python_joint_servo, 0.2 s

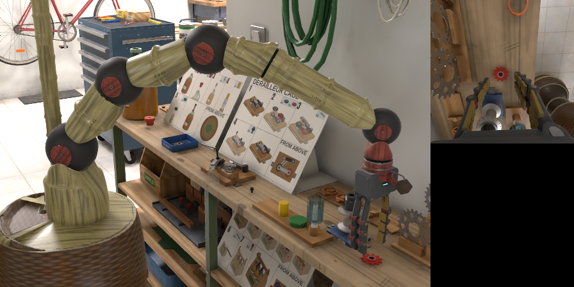R joints 22 39 20 59 -1 62 -132, 715 -285 58, 0 -1 -100, -94 -35 1, 62. Torso joints 59. Base. Camera 155 -1301 708, 17 92 -35, 98 -19 -1
arm.servo_j([0.391, 0.673, 0.348, 1.038, -0.013, 1.076, -2.310])
arm.gripper.move(0.062)
torso.move(0.059)
base.move(0.000, 0.000, 0.000)

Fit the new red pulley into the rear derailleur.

arm.servo_j([0.391, 0.708, 0.350, 1.018, -0.013, 1.057, -2.311])
